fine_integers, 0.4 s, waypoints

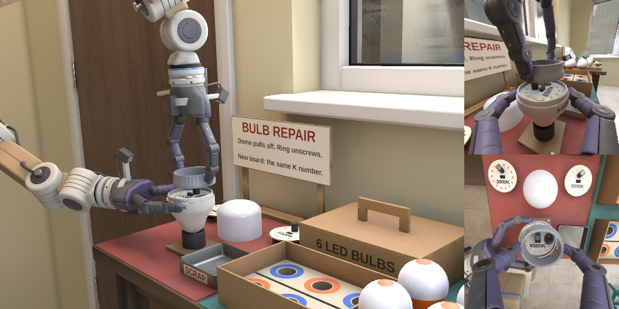R 444 -136 144, 0 -2 -100, 11 -99 2, 63, tips 0 -39 146, 0 40 147. L 437 -124 93, 53 -85 0, -85 -53 0, 76, tips 0 48 146, 0 -44 146. Base. Camera -3 -913 361, 55 81 -21, 82 -57 -4
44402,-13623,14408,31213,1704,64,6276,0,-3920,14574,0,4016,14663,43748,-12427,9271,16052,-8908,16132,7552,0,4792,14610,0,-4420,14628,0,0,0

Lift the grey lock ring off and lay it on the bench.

50342,-21276,13704,31299,1693,53,4831,0,-1300,13911,0,209,13574,43751,-12480,9278,16051,-8895,16127,6110,0,-407,12810,0,2480,10822,1,8,1
